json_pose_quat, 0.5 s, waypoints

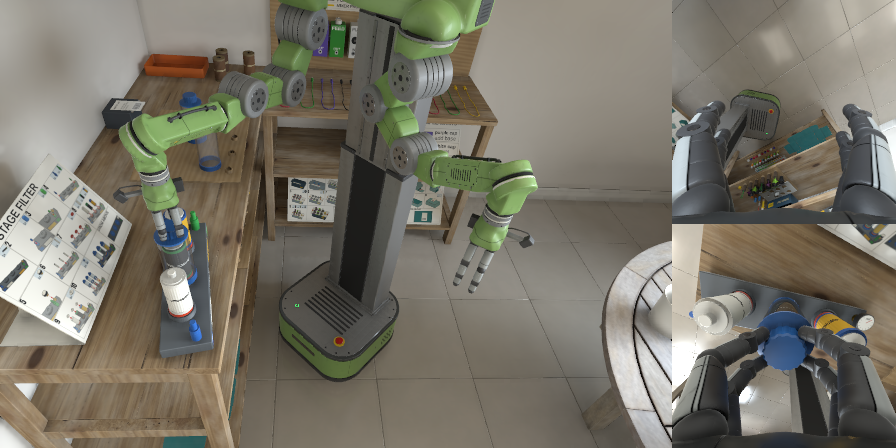R 634 -74 225, 0 0 -100, -33 -95 0, 31, tips 19 -23 145, 18 24 146, -18 25 146, -18 -25 146. L 180 511 221, 0 0 -100, 98 20 0, 126, tips 18 74 147, 18 -74 147, -18 -74 147, -18 74 147. Base. Camera 947 687 965, -57 -46 -68, -68 73 8
{"right": {"position": [0.634, -0.074, 0.225], "rotation": [0.001, -0.986, 0.166, 0.001], "gripper": 0.031, "thumb": [0.019, -0.023, 0.145], "index": [0.018, 0.024, 0.146], "middle": [-0.018, 0.025, 0.146], "ring": [-0.018, -0.025, 0.146]}, "left": {"position": [0.180, 0.511, 0.221], "rotation": [0.001, 0.634, 0.773, -0.001], "gripper": 0.126, "thumb": [0.018, 0.074, 0.147], "index": [0.018, -0.074, 0.147], "middle": [-0.018, -0.074, 0.147], "ring": [-0.018, 0.074, 0.147]}, "base": [0.000, 0.000, 0.000]}

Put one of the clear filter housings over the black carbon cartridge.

{"right": {"position": [0.634, -0.074, 0.224], "rotation": [0.000, -0.999, 0.040, 0.002], "gripper": 0.036, "thumb": [0.019, -0.026, 0.145], "index": [0.018, 0.026, 0.145], "middle": [-0.018, 0.028, 0.145], "ring": [-0.018, -0.027, 0.145]}, "left": {"position": [0.180, 0.510, 0.222]}}
